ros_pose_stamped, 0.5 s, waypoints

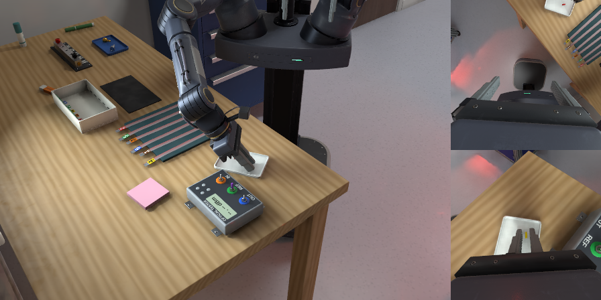R 657 -25 820, -5 57 -82, 100 9 0, 15. L 368 84 1111, 0 0 -100, 0 -100 0, 110. Camera 1536 107 1597, -75 -17 -63, -20 98 -3
right_pose: {position: {x: 0.6567, y: -0.0250, z: 0.8204}, orientation: {x: -0.643, y: -0.704, z: -0.203, w: 0.222}}
right_gripper: {position: 0.0151}
left_pose: {position: {x: 0.3678, y: 0.0841, z: 1.1111}, orientation: {x: -1.000, y: 0.000, z: 0.001, w: 0.000}}
left_gripper: {position: 0.1100}

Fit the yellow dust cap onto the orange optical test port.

right_pose: {position: {x: 0.6559, y: -0.0245, z: 0.8288}, orientation: {x: -0.643, y: -0.704, z: -0.203, w: 0.222}}
right_gripper: {position: 0.0001}
left_pose: {position: {x: 0.3677, y: 0.0841, z: 1.1111}, orientation: {x: -1.000, y: 0.000, z: 0.000, w: 0.000}}
